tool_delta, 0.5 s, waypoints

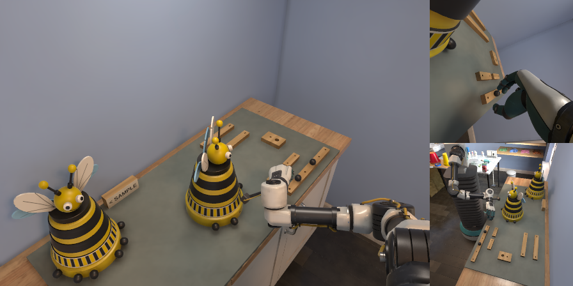R 239 835 785, 48 82 31, -7 -32 95, 33, tips 15 23 125, 23 71 125, 6 71 125, -10 40 66, -21 39 59. Base. Camera 928, -1 63 77, 100 1 0

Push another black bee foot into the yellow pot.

R477552570489469472501t500500500i500500500m500500500r500500500l500500500 B500500500
